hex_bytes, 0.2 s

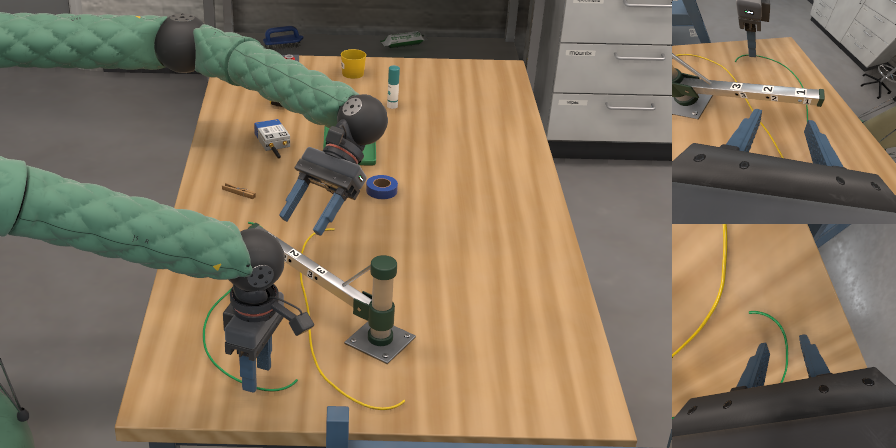R -103 1075 1216, 0 100 0, -35 0 -94, 43. L -41 990 1507, -48 57 -66, -81 0 58, 61. Camera 1956, 1 55 83, 100 -2 0

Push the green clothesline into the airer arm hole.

8617FA8187FE7FD69AC01800800800800800800727
